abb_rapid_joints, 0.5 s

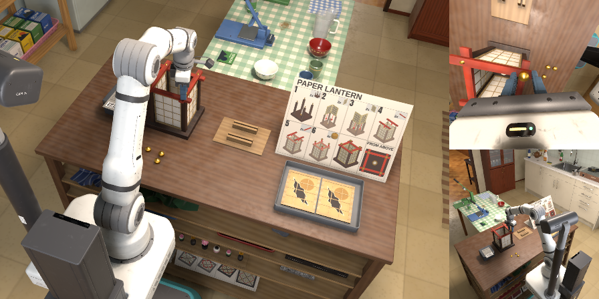R joints -3 24 98 0 58 -103, 592 25 222, 0 0 -100, -96 -27 1, 31. Torso joints 490. Base. Camera -476 -407 1282, 63 16 -76, 31 -95 6
MoveAbsJ [-2.7,24.3,97.6,0.0,58.4,-103.1], vmax, fine, tool0;
g_MoveTo 31.5;
Set_torso [489.7];
Set_base [0.0,0.0,0.0];

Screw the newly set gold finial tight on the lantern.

MoveAbsJ [-2.6,24.2,97.8,0.3,57.9,-76.4], vmax, fine, tool0;
g_MoveTo 0.5;
Set_base [-0.1,0.0,0.0];
